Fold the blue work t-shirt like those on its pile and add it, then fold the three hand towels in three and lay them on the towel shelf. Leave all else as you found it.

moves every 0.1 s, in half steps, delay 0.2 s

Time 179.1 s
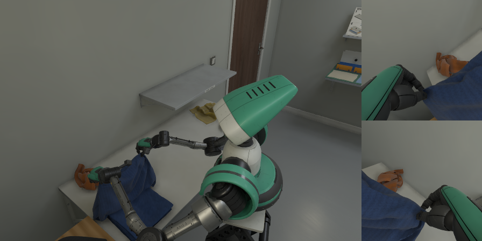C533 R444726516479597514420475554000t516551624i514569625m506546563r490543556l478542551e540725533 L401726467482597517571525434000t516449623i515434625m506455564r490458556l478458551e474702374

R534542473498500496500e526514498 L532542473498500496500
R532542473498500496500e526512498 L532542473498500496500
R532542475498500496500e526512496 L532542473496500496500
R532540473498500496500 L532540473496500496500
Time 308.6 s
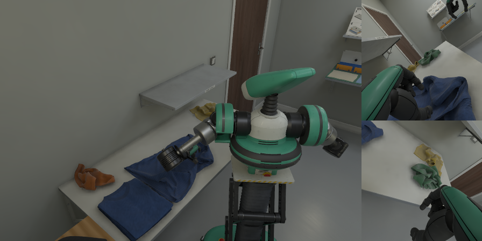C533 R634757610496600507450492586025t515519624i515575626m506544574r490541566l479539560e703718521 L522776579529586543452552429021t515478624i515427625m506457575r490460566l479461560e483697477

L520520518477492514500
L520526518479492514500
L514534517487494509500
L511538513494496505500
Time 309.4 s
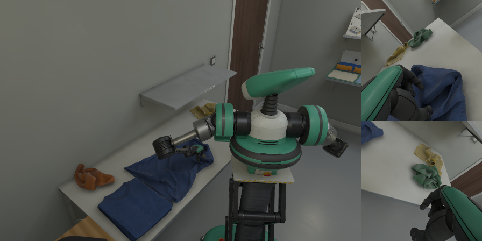C533 R634757610496600507450492586025t515519624i515575626m506544574r490541566l479539560e703718521 L528786584515596526453529417021t515478624i515427625m506457575r490460566l479461560e476695494

hold
Lt500497500i500502500
Lt500494500i500504500
hold
Lt500495500i500504500
Lt500496500i500504500
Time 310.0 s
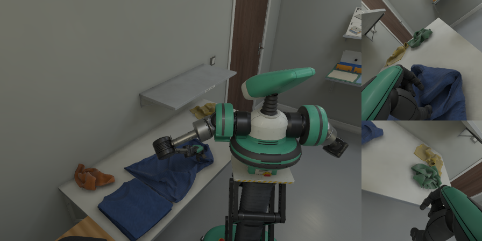C533 R634757610496600507450492586025t515519624i515575626m506544574r490541566l479539560e703718521 L528786585515596526453530417018t515476624i516429625m506457575r490460566l479461560e476696494

Lt500496500
Lt499496500i499504500
Lt500496500i500504500
Lt500496500i500504500
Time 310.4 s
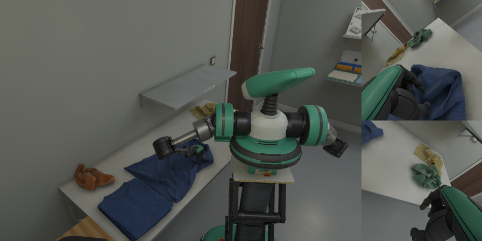C533 R634757610496600507450492586025t515519624i515575626m506544574r490541566l479539560e703718521 L528786584515596526453530417010t515470624i516433625m506457575r490460566l479461560e476696494

Lt500495500i500505500
Lt500496500i500505500
Lt500495500i500505500
Lt500495500i501505500
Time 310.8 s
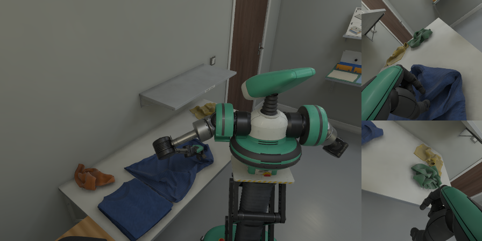C533 R634757610496600507450492586025t515519624i515575626m506544574r490541566l479539560e703718521 L528786584515596526453530417003t515465625i516438625m506457575r490460566l479461560e476696494

Lt500495500i501505500
Lt500495500i501505500
Lt500494500i500505500
Li501506499
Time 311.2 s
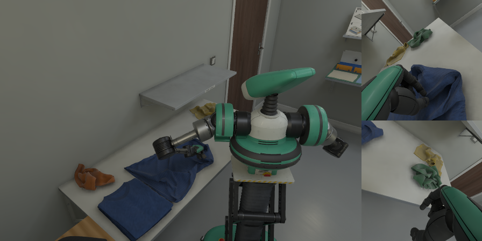C533 R634757610496600507450492586025t515519624i515575626m506544574r490541566l479539560e703718521 L528786584515596526453530417000t515459625i516444626m506457575r490460566l479461560e476696494

Lt500494499i501508498
Lt500492497i501509497
Lt501484494i502516494m501500497r500500498l500500498
Lt502477491i504523490r500500497l501500497
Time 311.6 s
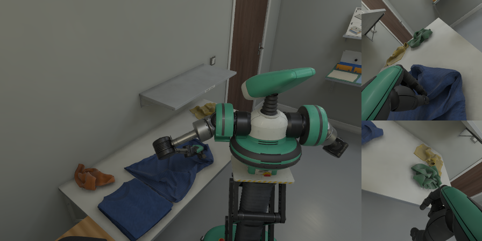C533 R634757610496600507450492586025t515519624i515575626m506544574r490541566l479539560e703718521 L528786584515596526453530417000t515459626i517445627m506457575r490460566l479461560e476696494

Lt503474490i505525489m500500497r500500497
Lm500500497r500500497l501499497
Lm500500497r500500497
Lm500500497r500500497l500500498
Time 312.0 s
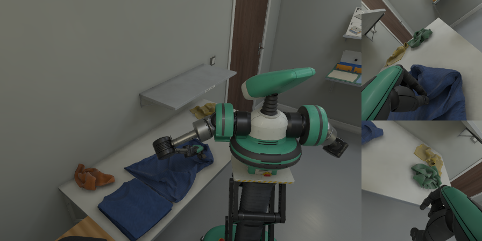C533 R634757610496600507450492586025t515519624i515575626m506544574r490541566l479539560e703718521 L528786584515596526453530417000t515458626i516445626m506456571r490460563l479461557e476696494

Li505526489m500500497r500500497l500500498
Lm500500497l500500498
Lm500500497r500499497l500499498
Lm500500497l500499498
hold
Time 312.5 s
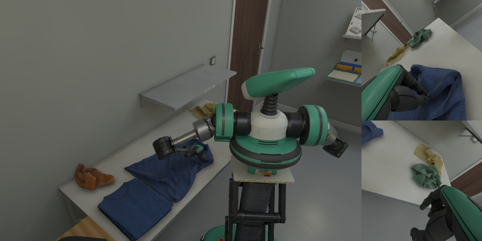C533 R634757610496600507450492586025t515519624i515575626m506544574r490541566l479539560e703718521 L528786584515596526453530417000t515459626i516446626m506456567r490460559l479460553e476696494

Lm500499498r500499499l500499499
hold
Lm500499499r499499499
Lr499499499
hold
Lr500499499
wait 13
L508472505
L517446509502496500500
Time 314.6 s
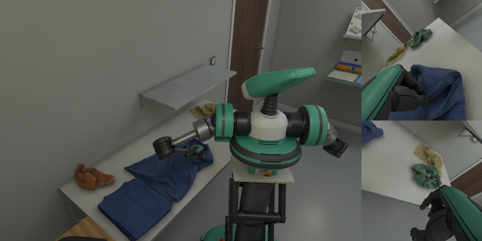C533 R634757610496600507450492586025t515519624i515575626m506544574r490541566l479539560e703718521 L528786584515596526453530417000t515459626i516446626m506455563r490457556l478458551e476696494

L521432512
L521438510502496500500
L515460507
L504484502500498498500
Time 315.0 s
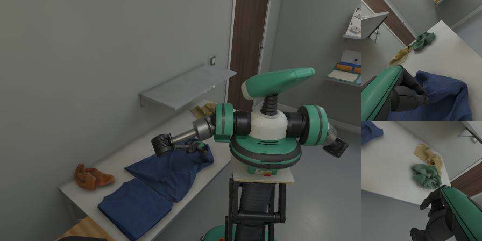C533 R634757610496600507450492586025t515519624i515575626m506544574r490541566l479539560e703718521 L530777586514595527454530416000t515459626i516446626m506455563r490457556l478458551e474690495

hold
hold
hold
hold
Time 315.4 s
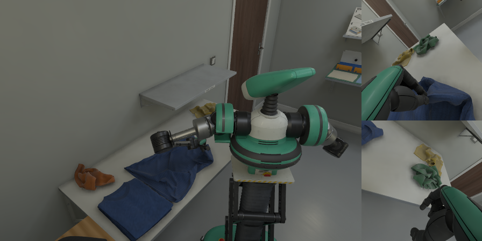C533 R634757610496600507450492586025t515519624i515575626m506544574r490541566l479539560e703718521 L532771587515595527456531416000t515459626i516446626m506455563r490457556l478458551e473688495

hold
L500502500
hold
hold
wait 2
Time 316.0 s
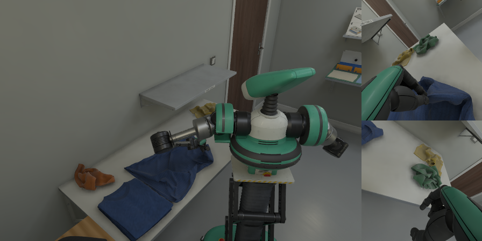C533 R634757610496600507450492586025t515519624i515575626m506544574r490541566l479539560e703718521 L532772587515595527456531416000t515459626i516446626m506455563r490457556l478458551e473688495

R504500500 L506482503
R510500501502502500500 L511466507
R516500501 L517452509502500500500
R518500500500502500500 L521446510e499490494
R520498502 L529440511502500500500e501498492
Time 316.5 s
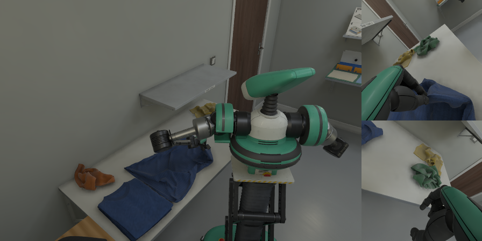C533 R635757610496600507450491586025t515519624i515575626m506544574r490541566l479539560e704718521 L533768588515595527456531416000t515459626i516446626m506455563r490457556l478458551e472686496

R524498502500502500500 L533436513502500498500e501502494
R526500502500502500500 L540434517502500498500e500506502
R528500502500502500500 L544434520e501516508
R528500503500504500500 L548436520502500500500e504524518
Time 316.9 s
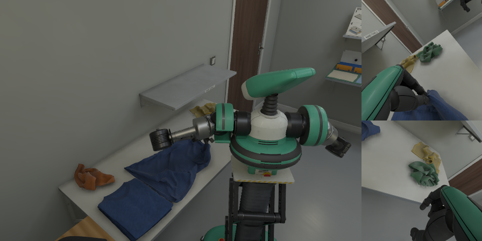C533 R639757610496600508451491587025t515519624i515575626m506544574r490541566l479539560e706717519 L538756590515595529456532416000t515459626i516446626m506455563r490457556l478458551e472684495

R530500503500504500500 L552440521e503528530
R530500503500504500500 L558444523502500498500e497512554
R528500503500504500500 L560448525502502498500e491488577
R524500504 L554458523e493476583
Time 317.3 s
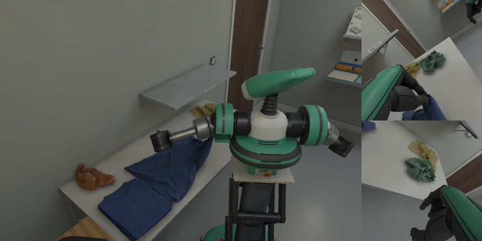C533 R645757611496600508453491588025t515519624i515575626m506544574r490541566l479539560e708714517 L548743594515594530456533417000t515459626i516446626m506455563r490457556l478458551e473688499

R520500502500502500500 L542468522500500500500e502494566
R516500503500502500500 L538474519e513536539
R514498501500502500500 L539476515e524572524
R516498501500502500500 L547476512e538592525
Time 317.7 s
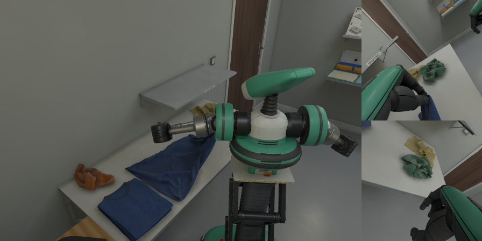C533 R650757611496600508455491589025t515519624i515575626m506544574r490541566l479539560e710712516 L559735599516594530456534417000t515459626i516446626m506455563r490457556l478458551e472686515

R522500498500504500500 L559480513500500500500e552600538
R526498500 L569486512498500502500e565594550
R524500498 L573502510496500502500e569582554
R522500498 L569512506494500505500
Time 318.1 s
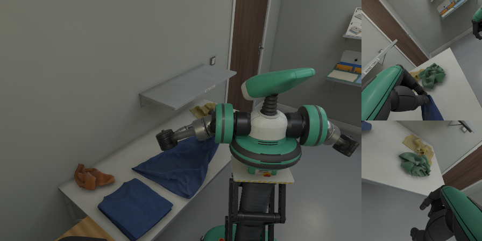C533 R654757611496600508458491590025t515519624i515575626m506544574r490541566l479539560e712710514 L571730602516594530456534417000t515459626i516446626m506455563r490457556l478458551e483709523

R518500494 L560522501492500505500
R516498495 L554524497494502503500
R512498495 L546526496496500502500
R510500497 L532520497496500502500
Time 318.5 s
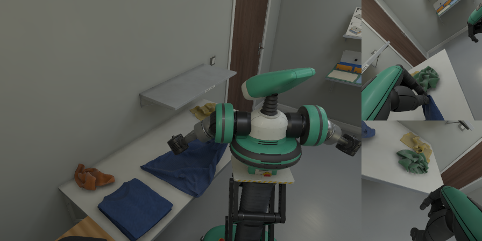C533 R658757611496600508458491590025t515519624i515575626m506544574r490541566l479539560e714709512 L583733603513596526455529415000t515459626i516446626m506455563r490457556l478458551e493719531

R504500498 L516510497498500500500
L504502500
hold
hold
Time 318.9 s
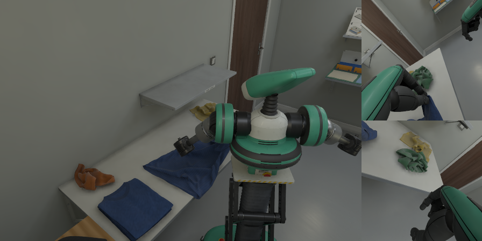C533 R660757610496600508458491590025t515519624i515575626m506544574r490541566l479539560e715707511 L590737602512597523455526415000t515459626i516446626m506455563r490457556l478458551e500724534

hold
hold
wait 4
L501512510
L502526522
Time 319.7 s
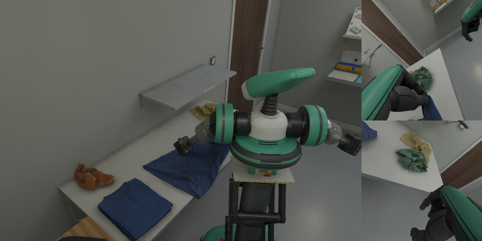C533 R660757610496600508458491590025t515519624i515575626m506544574r490541566l479539560e715707511 L590737602512596523455526415000t515459626i516446626m506455563r490457556l478458551e500724533

L505540534
L506548540
L506558542
L506564544
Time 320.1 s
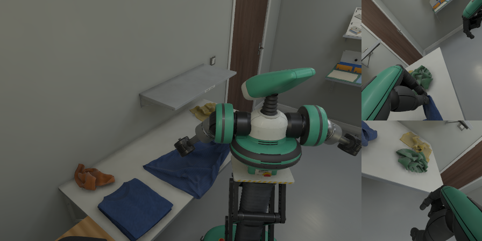C533 R660757610496600508458491590025t515519624i515575626m506544574r490541566l479539560e715707511 L590742606512597523455526415000t515459626i516446626m506455563r490457556l478458551e501724534

L508570543
L510572543
L510574541
L509576537
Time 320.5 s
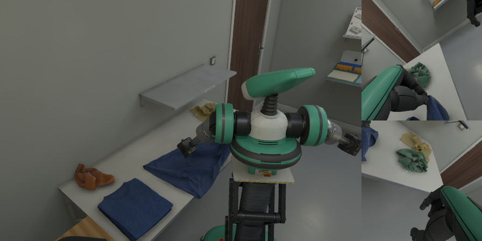C533 R660757610496600508458491590025t515519624i515575626m506544574r490541566l479539560e715707511 L592755615512597523455526415000t515459626i516446626m506455563r490457556l478458551e506727535

L509576533
L511574531
L508568527
L508562523
